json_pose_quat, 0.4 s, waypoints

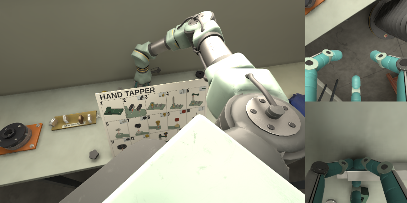R 521 -379 14, 0 1 -100, -66 75 0, 16, tips 0 -13 143, 7 -2 141, -24 14 146. L 376 286 319, 0 0 -100, -51 -86 0, 59, tips 0 37 146, 32 -18 147, -33 -19 147. Base. Head -42 54. Camera 81 -49 650, 43 -39 -81, -67 -74 0
{"right": {"position": [0.521, -0.379, 0.014], "rotation": [0.002, -0.351, 0.936, 0.002], "gripper": 0.016, "thumb": [0.000, -0.013, 0.143], "index": [0.007, -0.002, 0.141], "middle": [-0.024, 0.014, 0.146]}, "left": {"position": [0.376, 0.286, 0.319], "rotation": [0.002, 0.964, -0.266, 0.000], "gripper": 0.059, "thumb": [0.000, 0.037, 0.146], "index": [0.032, -0.018, 0.147], "middle": [-0.033, -0.019, 0.147]}, "base": [0.000, 0.000, 0.000], "head": [-0.732, 0.942]}

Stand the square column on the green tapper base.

{"right": {"position": [0.500, -0.373, 0.064], "rotation": [0.001, -0.353, 0.935, 0.000], "gripper": 0.000, "thumb": [0.000, -0.002, 0.137], "index": [-0.006, 0.000, 0.135], "middle": [0.000, -0.002, 0.132]}, "left": {"position": [0.375, 0.286, 0.319], "index": [0.033, -0.018, 0.147], "middle": [-0.032, -0.019, 0.147]}, "head": [-0.726, 0.942]}
